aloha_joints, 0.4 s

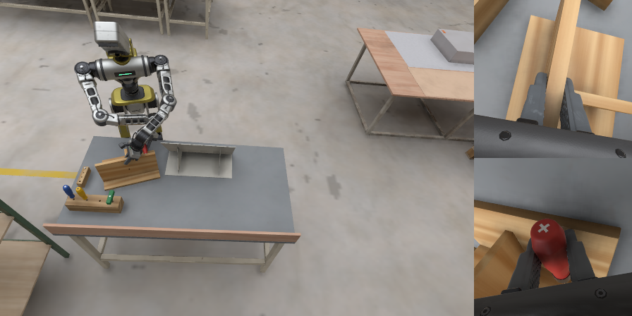R joints 64 -5 -98 81 39 -108 77, 417 18 44, 42 -43 -80, -7 86 -50, 27. L joints 76 2 -72 44 -85 68 -53, 578 -80 157, 3 -58 -81, -100 -4 -1, 16. Torso joints 421. Base. Camera 1593 128 1437, -55 26 -79, 30 95 10
[1.318, 0.028, -1.258, 0.770, -1.485, 1.183, -0.922, 0.14, 1.109, -0.090, -1.703, 1.411, 0.674, -1.883, 1.342, 0.24, 0.421, 0.000, 0.000, 0.000]

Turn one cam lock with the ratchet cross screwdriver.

[1.291, 0.029, -1.275, 0.777, -1.504, 1.153, -0.894, 0.00, 1.066, 0.113, -1.585, 1.636, 0.627, -1.677, 1.428, 0.00, 0.421, 0.000, 0.000, 0.001]
